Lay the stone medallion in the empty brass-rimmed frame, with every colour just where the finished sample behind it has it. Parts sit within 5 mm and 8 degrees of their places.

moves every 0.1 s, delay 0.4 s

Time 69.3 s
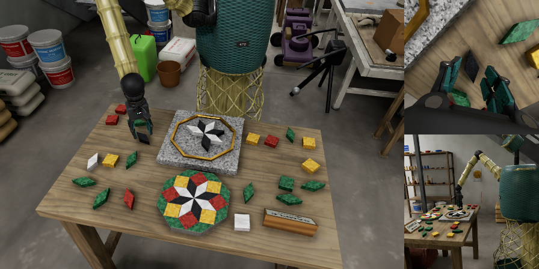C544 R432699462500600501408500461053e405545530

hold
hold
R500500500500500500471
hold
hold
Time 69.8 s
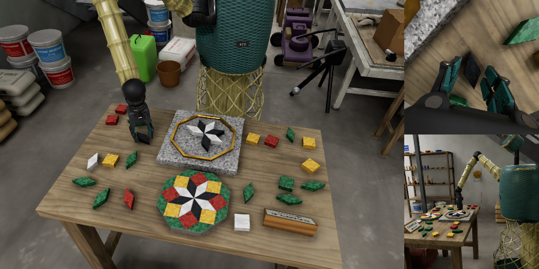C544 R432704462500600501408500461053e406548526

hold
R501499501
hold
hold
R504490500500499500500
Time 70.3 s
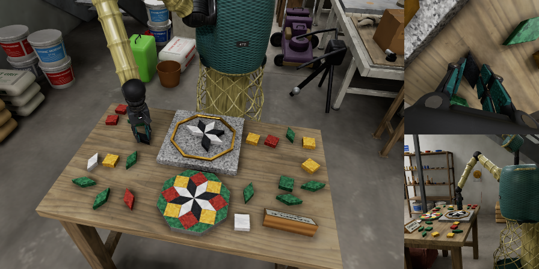C544 R432704462500600501408500461034e406548526

R509479499500497500500
R520472498500492500500e506485510
R530471497500488500500
R535476496500484500500
R535484497500482500500
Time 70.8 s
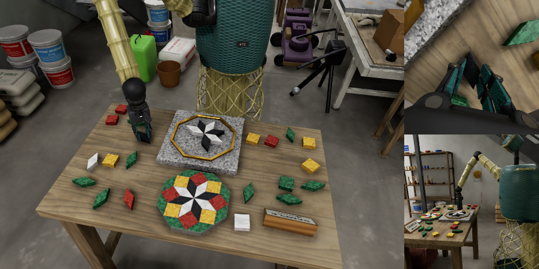C544 R433701462500600501408500460034e405547527

R532490497500482500500
R531492497500481499500
R531494497500481499500e506502491
R531496497500482499500
R531497497500482500500
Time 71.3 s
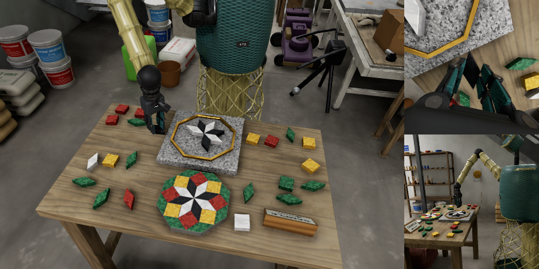C544 R449689461499600500423499437034e410541530

R531498498500481500500
R532499497500481499500
R533500497500483499500
R531501497500485500500e516502484
R528502497500487500500e516501485
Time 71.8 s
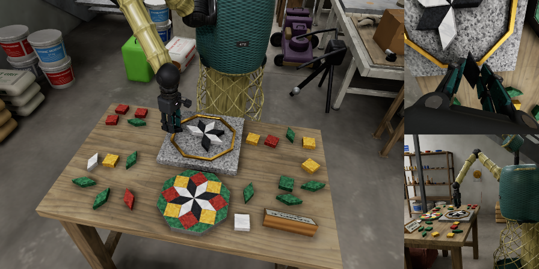C544 R466687459499600500450500413034e414542524

R522502498500491499500
R515502499500495499500
R507501500500497500500
R503499500
hold
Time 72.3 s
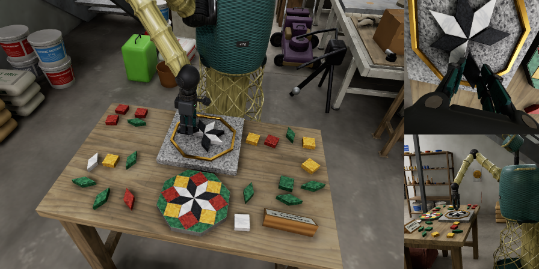C544 R483687458499600500478500403034e422543516

hold
R500500500
hold
hold
hold
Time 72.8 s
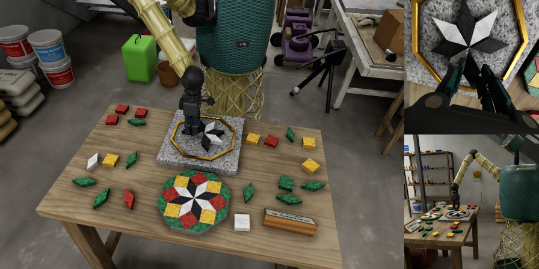C544 R486688457499600500481500402034e424544513

R500503500500501500500
R500506500
R500508500
R501509501
R502508502
R502505503
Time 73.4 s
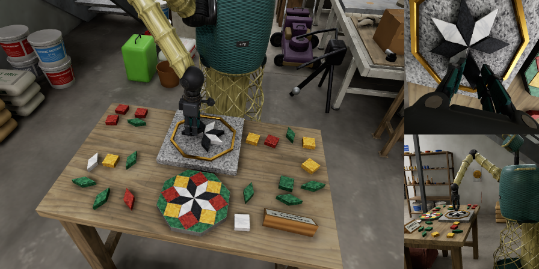C544 R486689457499600500480500402034e424544513

R502504502
R501505501
hold
R500502500500500500510
R500500500500500500506
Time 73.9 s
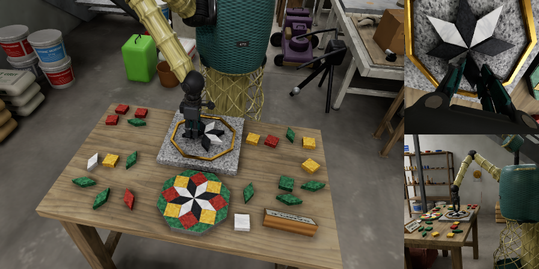C544 R486693458499600500480500402034e425546510

hold
hold
hold
hold
hold
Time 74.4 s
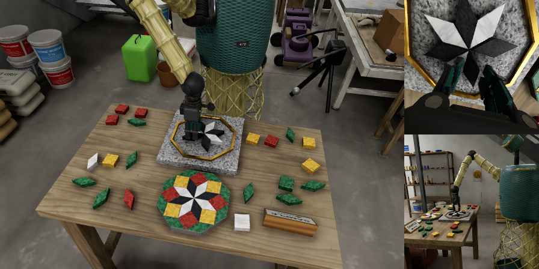C544 R486695458499600500480500402041e426547509

R494495499500501500500
R486490496500503500500
R472490493500507500500e482498516
R460493490500510500503e477501518
R454496487500513500500e474504518
R451497486500515500500e475506517
R450499486500517501500
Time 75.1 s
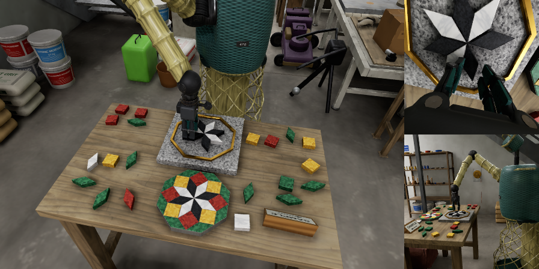C544 R482692457499600500477500403040e423546512

R450499486500518501500
R452500486500518501500
R452501487500518501500e486506510
R452501487499518501500e489505508
R454501487499518501500e489506507
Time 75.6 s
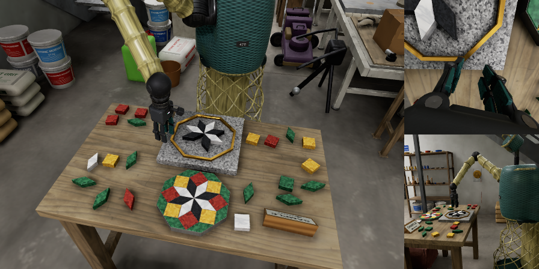C544 R455690449500600500451500413043e409549521

R454501487500518501500e489508505
R452503487500518501500e490510504
R451503486500517501500e490511502
R450504487500517501500e490512501
R451504487500516501500e491513499
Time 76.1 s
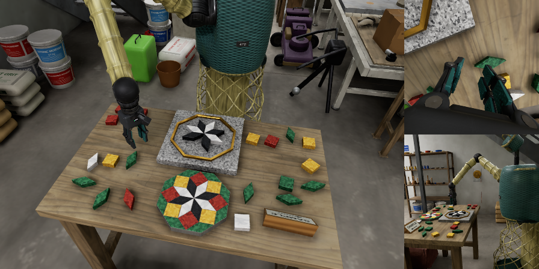C544 R428691442500600500424500435043e400554527

R454505487499514501500e492515498
R460505488499511501500e493514498
R467505491500508501500e495512497
R477504494500505501500e497509497
R486503496500503501500e498506498
